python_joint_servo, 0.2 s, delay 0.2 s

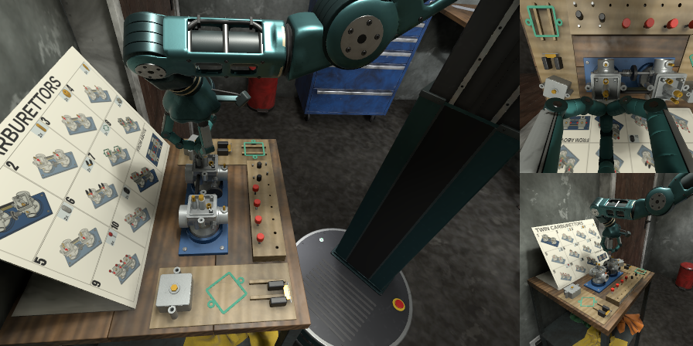R joints 38 43 46 -36 -109 -65, 425 -346 128, 0 0 -100, 93 36 0, 2, tips 0 -9 136, 8 5 136, -9 5 136. Torso joints 836. Base. Camera 657 40 520, -52 -46 -72, -72 69 8
arm.servo_j([0.661, 0.759, 0.804, -0.622, -1.904, -1.130])
arm.gripper.move(0.002)
arm.move_thumb(0.000, -0.009, 0.136)
arm.move_index(0.008, 0.005, 0.136)
arm.move_middle(-0.009, 0.005, 0.136)
torso.move(0.836)
base.move(0.000, 0.000, 0.000)

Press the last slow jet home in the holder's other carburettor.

arm.servo_j([0.664, 0.768, 0.756, -0.615, -1.873, -1.109])
arm.gripper.move(0.000)
arm.move_thumb(0.000, -0.007, 0.134)
arm.move_index(0.004, 0.002, 0.133)
arm.move_middle(-0.005, 0.002, 0.133)
